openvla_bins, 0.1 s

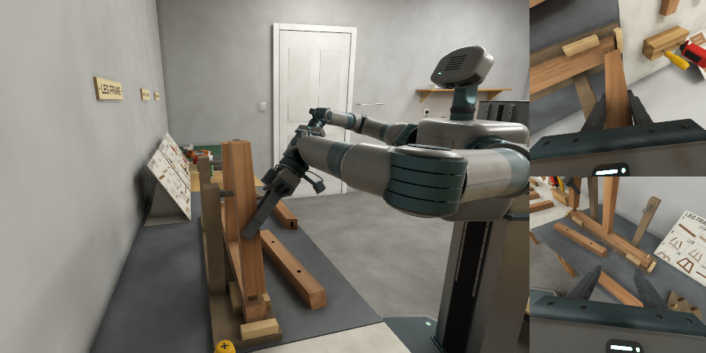R 127 -88 1242, -56 76 -34, -72 -23 66, 77. L -41 131 671, -57 79 -24, 23 -13 -96, 43. Base. Camera 514, -1 -97 -26

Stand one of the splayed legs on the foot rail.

128 128 128 128 128 128 154 128 128 128 128 128 128 67 128 128 128
